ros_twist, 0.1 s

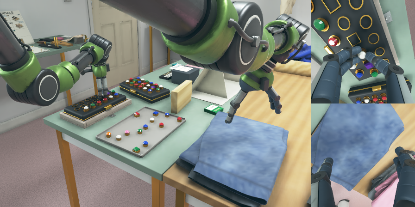R 723 -21 160, 19 6 -98, 91 -39 15, 126, tips 0 -75 146, 12 74 147, -12 74 147. L 511 580 66, 0 0 -100, 26 97 0, 7, tips 0 13 145, 12 -12 146, -12 -11 147. Camera 108 -409 503, 52 74 -42, 82 -57 -1

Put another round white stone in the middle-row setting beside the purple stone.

right_twist: {linear: {x: 0.000, y: 0.000, z: 0.000}, angular: {x: 0.00, y: 0.00, z: 0.00}}
right_gripper: {position: 0.126}
right_thumb: {thumb_x: 0.000, thumb_y: 0.000, thumb_z: 0.000}
right_index: {index_x: 0.000, index_y: 0.000, index_z: 0.000}
right_middle: {middle_x: 0.000, middle_y: 0.000, middle_z: 0.000}
left_twist: {linear: {x: 0.000, y: 0.000, z: 0.000}, angular: {x: 0.00, y: 0.00, z: 0.00}}
left_gripper: {position: 0.000}
left_thumb: {thumb_x: 0.000, thumb_y: 0.046, thumb_z: 0.015}
left_index: {index_x: 0.000, index_y: -0.045, index_z: 0.015}
left_middle: {middle_x: 0.000, middle_y: -0.045, middle_z: 0.014}
